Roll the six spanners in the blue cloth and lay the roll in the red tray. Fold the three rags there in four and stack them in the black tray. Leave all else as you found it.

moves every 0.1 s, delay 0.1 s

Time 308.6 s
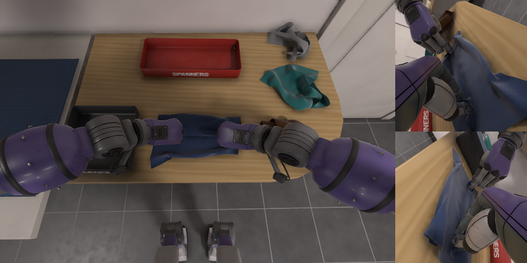C566 R519632312498587550401493508000t515536624i517550625m506545563r490543555e603574246 L479632314502587550400503499000t515462624i517447624m507455563r490457556e391571257 E500566

hold
R501500500t501515495i502486494 L499500500t501487495i502513495
R502500499t501507497i501497498m500499503r500499503 L498500500t501495498i501504498m500500502r500501503
R503499499t499494500i496512501m500498507r500497508 L497500499t500508500i499490500m500503505r500503506
R503499499t500485501i492521501m500500508r500499507 L497499499t500515501i499482501m500503508r500502508
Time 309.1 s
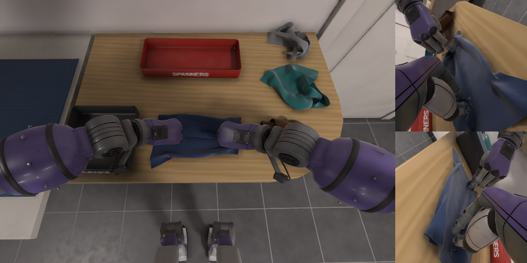C566 R520632311498587550401493508000t514538623i521551625m506544565r490542557e603574246 L478632314502587550400503499000t515462623i516446624m507455564r490458558e391570257 E500566

R502499499t501484501i496520500m500500506r500499506 L497499500t499516501i498482501m500501508
R502500499t500491501i498511500m500500505r500499504 L498499500i499490501r500500504
R502499500 L498500500t500503500m500500502
R503499500 L498500499m500500502
L497499499i500501500
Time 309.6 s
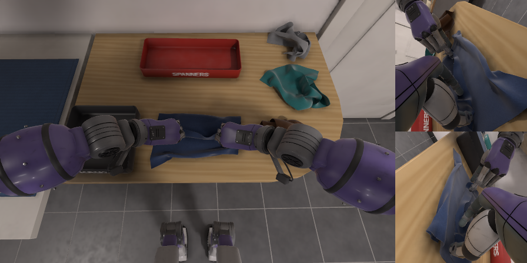C566 R521631311498587550401493508020t515522625i515572626m507544574r490540566e604572246 L477631314502587550400502499020t515478624i515428626m507457574r490460566e390569257 E500566

R502500499
L499500500
hold
hold
hold
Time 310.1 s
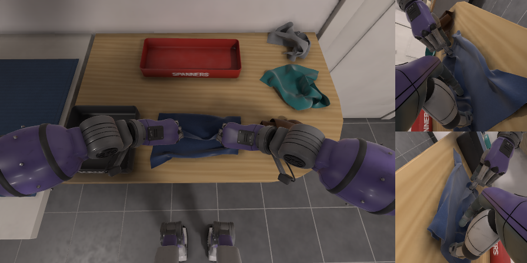C566 R522631311498587550401493508020t515522625i515572626m507544574r490540566e605572245 L476631314502587550400503499020t515478624i515428626m507457575r490460566e389569256 E500566

hold
R502491497 L498491497t500501500i500499499
R504482494500501500500t500495500i500504500 L496482495499499500500t500505500i500495499
R506481494498505501500 L494481494498495498500i500495500
R507483496496508502500 L493483495496491497500
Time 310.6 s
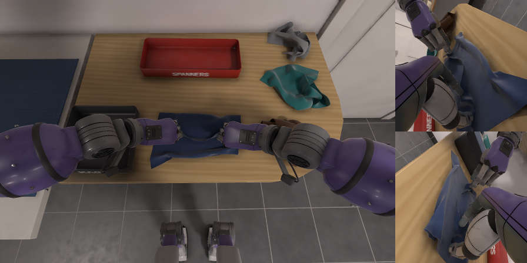C566 R523627309499587550401493509024t515520625i515574626m506544574r490540566e607569244 L475626313501587549400503498024t515480624i515425625m507457575r490460566e387566255 E500566

R508486498494512504500 L492487496494487496500
R507489499493514504500 L493490498493485495500
R507491500492515505500 L493492498492484495500
R507491500492515505500 L493492498492485495500
R507492500492515504500 L493492498492484496500
